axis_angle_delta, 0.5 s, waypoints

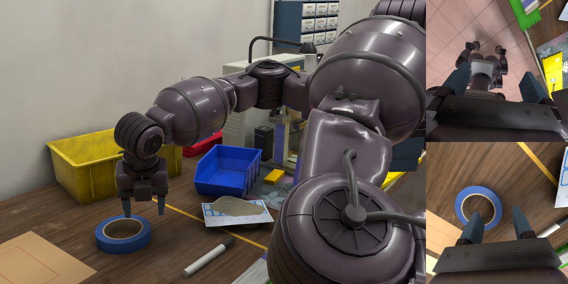R 860 -270 72, 4 -27 -96, -99 -12 -1, 55. L 482 -72 261, 0 0 -100, 0 -100 0, 94. Camera 761 462 468, -5 -94 -34, -100 6 0

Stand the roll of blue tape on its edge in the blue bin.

right position: 0.2 -0.8 -5.4; rotation: -0.99 -0.11 0.00 8.4
left position: 0.0 0.1 0.0; rotation: 0.73 -0.22 -0.64 0.2
